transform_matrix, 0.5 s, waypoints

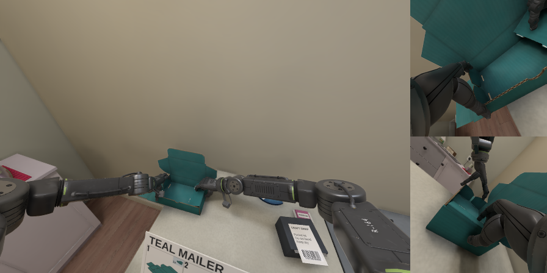R 538 -31 856, 18 33 -93, 43 82 37, 25, tips 12 13 105, 12 65 105, 5 36 62, -8 34 55, -18 33 49. L 566 157 857, 1 1 -100, -96 29 -1, 81, tips 5 3 104, 18 -110 89, 3 -112 91, -11 -111 88, -26 -105 71. Base. Camera 141 -9 1448, 83 -8 -55, -10 -100 0
right matrix: -0.885 0.431 0.175 0.538 0.465 0.823 0.326 -0.031 -0.004 0.370 -0.929 0.856; gripper: 0.025; thumb: 0.012 0.013 0.105; index: 0.012 0.065 0.105; middle: 0.005 0.036 0.062; ring: -0.008 0.034 0.055; little: -0.018 0.033 0.049
left matrix: -0.289 -0.957 0.007 0.566 -0.957 0.290 0.006 0.157 -0.008 -0.005 -1.000 0.857; gripper: 0.081; thumb: 0.005 0.003 0.104; index: 0.018 -0.110 0.089; middle: 0.003 -0.112 0.091; ring: -0.011 -0.111 0.088; little: -0.026 -0.105 0.071
base: 0.000 0.000 0.000

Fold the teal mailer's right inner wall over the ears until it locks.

right matrix: -0.882 0.449 0.143 0.540 0.471 0.840 0.267 -0.034 0.000 0.303 -0.953 0.853; gripper: 0.024; thumb: 0.012 0.014 0.105; middle: 0.005 0.036 0.061
left matrix: -0.291 -0.957 -0.005 0.566 -0.957 0.291 0.008 0.157 -0.006 0.007 -1.000 0.854; thumb: 0.006 0.002 0.105; middle: 0.003 -0.110 0.092; ring: -0.011 -0.110 0.088; little: -0.026 -0.105 0.070
base: 0.000 0.000 -0.001
